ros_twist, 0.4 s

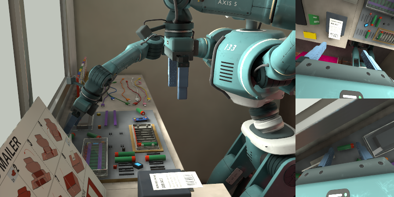R 656 16 67, 51 -14 -85, -26 -97 0, 70. L 360 381 285, 0 0 -100, 0 -100 0, 110. Base. Camera 517 1170 485, -10 -96 -27, -99 11 0

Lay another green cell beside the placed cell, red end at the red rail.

right_twist: {linear: {x: 0.001, y: -0.001, z: -0.051}, angular: {x: 0.00, y: 0.00, z: 0.00}}
right_gripper: {position: 0.070}
left_twist: {linear: {x: 0.000, y: 0.000, z: 0.000}, angular: {x: 0.00, y: 0.00, z: 0.00}}
left_gripper: {position: 0.110}
cmd_vel: {linear: {x: 0.000, y: 0.000}, angular: {z: 0.000}}
